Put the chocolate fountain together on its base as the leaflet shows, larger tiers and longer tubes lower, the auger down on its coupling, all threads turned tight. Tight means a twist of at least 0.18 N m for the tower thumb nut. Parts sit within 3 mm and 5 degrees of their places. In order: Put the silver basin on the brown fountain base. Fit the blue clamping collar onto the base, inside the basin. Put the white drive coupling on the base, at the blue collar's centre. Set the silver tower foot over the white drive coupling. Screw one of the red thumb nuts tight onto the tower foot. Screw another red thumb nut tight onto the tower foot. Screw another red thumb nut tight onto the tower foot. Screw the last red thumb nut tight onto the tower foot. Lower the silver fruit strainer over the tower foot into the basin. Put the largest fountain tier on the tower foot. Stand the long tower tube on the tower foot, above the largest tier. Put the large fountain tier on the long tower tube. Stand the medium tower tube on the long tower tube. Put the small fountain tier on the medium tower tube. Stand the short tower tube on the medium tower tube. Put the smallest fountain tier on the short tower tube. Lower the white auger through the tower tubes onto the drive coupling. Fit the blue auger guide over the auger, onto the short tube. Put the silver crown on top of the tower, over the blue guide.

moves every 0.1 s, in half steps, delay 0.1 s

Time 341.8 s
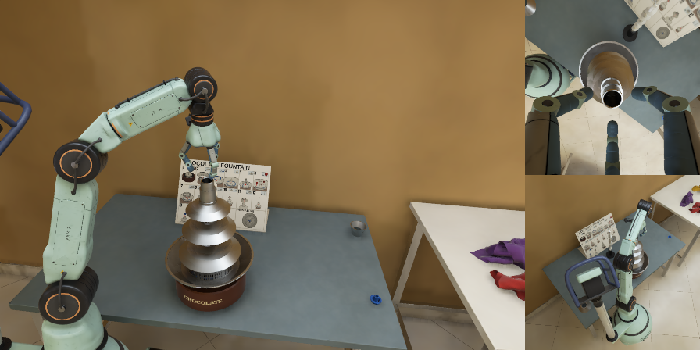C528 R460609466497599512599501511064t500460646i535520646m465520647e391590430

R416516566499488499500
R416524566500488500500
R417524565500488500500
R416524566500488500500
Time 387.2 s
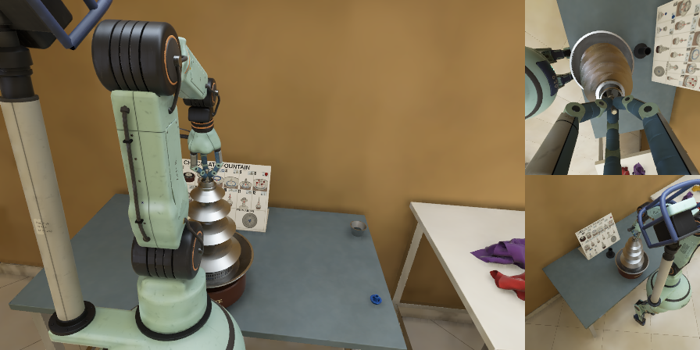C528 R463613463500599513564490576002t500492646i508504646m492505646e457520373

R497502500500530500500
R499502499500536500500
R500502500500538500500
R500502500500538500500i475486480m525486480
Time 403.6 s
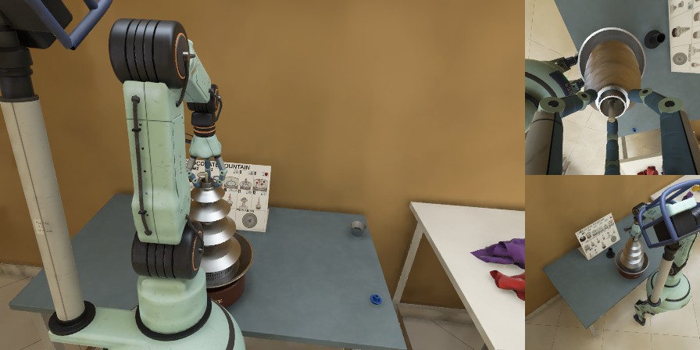C528 R463619463500600500581500559051t500467646i529517646m471517646e458520384

R504446499
R517434497t500505500i496497500m505497500
R548470494i492495500m509495500
R580516492t500505500i495497500m504498500
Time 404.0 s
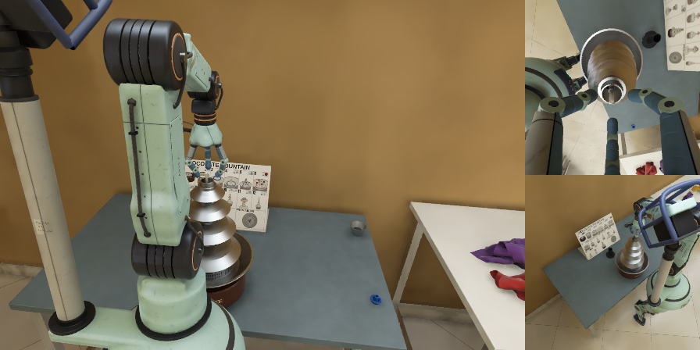C528 R464609463500600500581500559050t500468646i528517646m472516646e458519380

R595546492t500505500i496498500m504498500
R597554492t500505500i497498500m502499500
R597556489t500503499i495497499m505497499
R596556487t500502500i498499500m502499500
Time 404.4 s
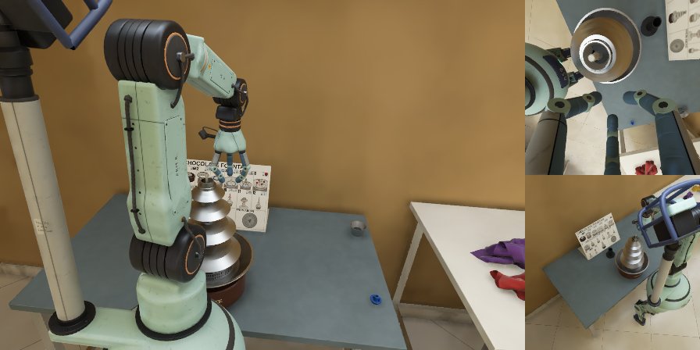C528 R483616461499600500581501559035t500475646i522513646m478513646e458520385

R596554490t500505499i495497498m506496498
R596554490t500499500i501501500m499500500
R597556489t500499501i501501501m499501501
R597556489t500498501
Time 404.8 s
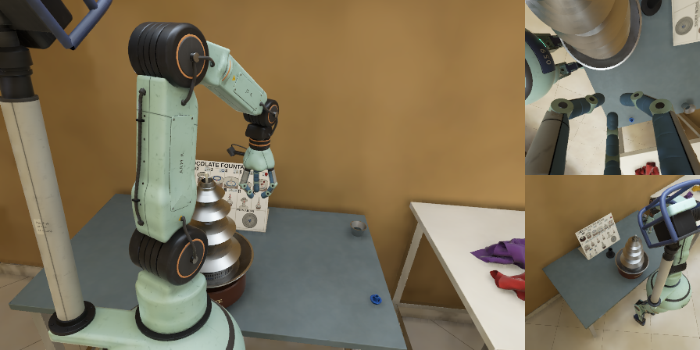C528 R503627459499600500581501559027t500478646i518510645m482510645e464521395

R597556489
R595556489
R592560489
R590562490
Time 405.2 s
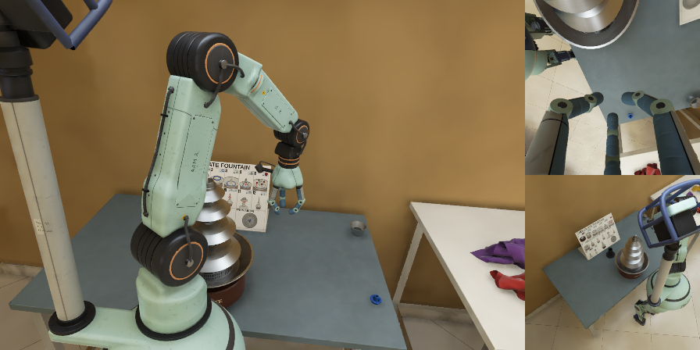C528 R525639457499600500581501559032t500476647i520512647m480512647e476525406

R589566492
R589570492
R585572490500500497500
R585576490
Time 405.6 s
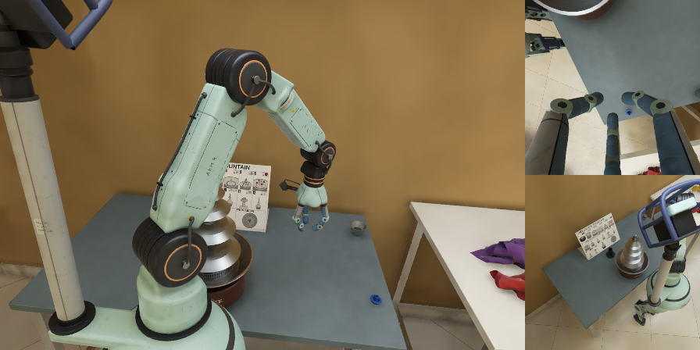C528 R544653455499600500581501559032t500476647i520512647m480512647e492533414

R580574492
R580576492
R582576490
R582576490
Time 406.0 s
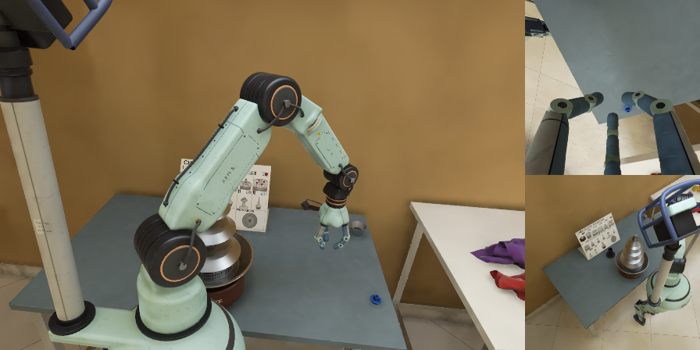C528 R562669453499600500581501559032t500476647i520512647m480512647e509546420

R582576490500500497500
R580574492
R580574492
R582576490
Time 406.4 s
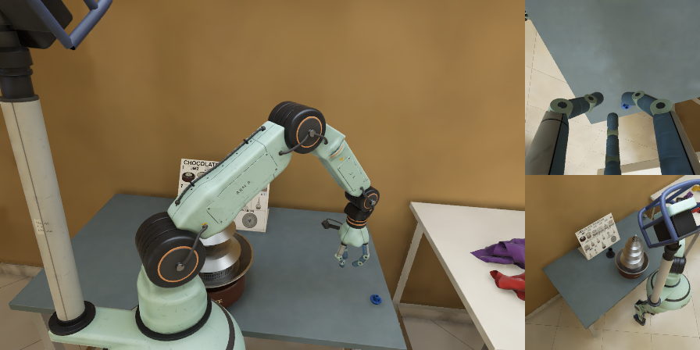C528 R579685451499600500581501559032t500476647i520512647m480512647e524562422

R580576492
R580576492
R575570492
R568564493
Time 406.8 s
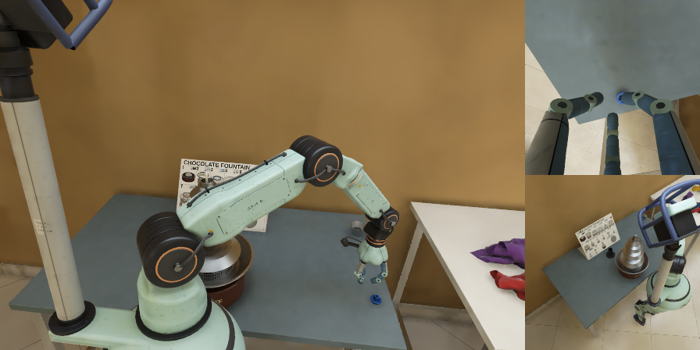C528 R597701450499600500581501559032t500476647i520512647m480512647e536583422

R548546496
R531530497
hold
R503506500
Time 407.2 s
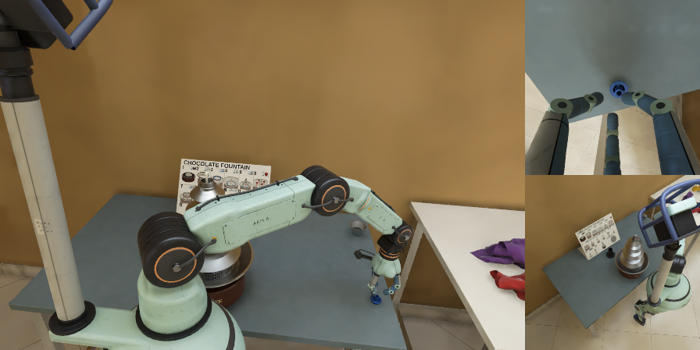C528 R608711449500600500581500559032t500476647i520512647m480512647e541600420

hold
hold
hold
hold
R501502504
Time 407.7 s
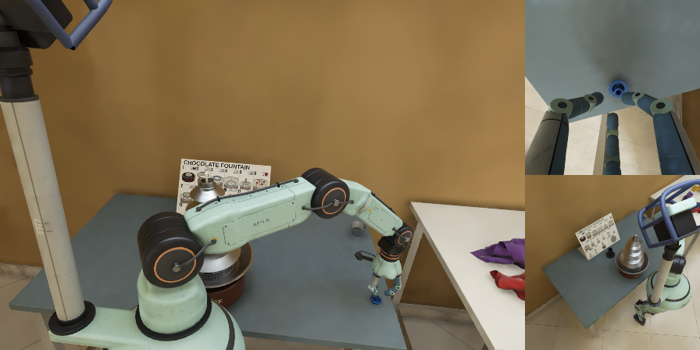C528 R608712448500600500581500559032t500476647i520512647m480512647e541601420

R504506510
R504518513
R503530514
R503536508
